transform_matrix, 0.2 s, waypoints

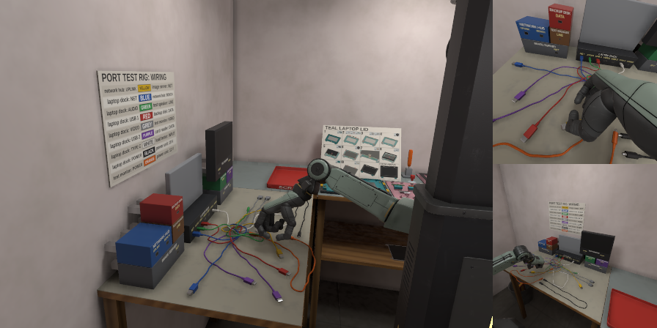R 150 442 47, -42 2 -91, 24 97 -9, 7, tips 22 38 129, 24 75 130, 8 52 89, -13 48 79. Base. Camera -743 310 545, 94 23 -27, 24 -97 1
matrix: -0.877 0.239 -0.416 0.150 0.256 0.967 0.017 0.442 0.406 -0.092 -0.909 0.047; gripper: 0.007; thumb: 0.022 0.038 0.129; index: 0.024 0.075 0.130; middle: 0.008 0.052 0.089; ring: -0.013 0.048 0.079
base: 0.000 0.000 0.000

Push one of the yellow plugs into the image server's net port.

matrix: -0.911 -0.020 -0.412 0.154 0.017 0.996 -0.086 0.446 0.412 -0.086 -0.907 0.047; thumb: 0.022 0.037 0.129; index: 0.023 0.075 0.130; middle: 0.007 0.052 0.089
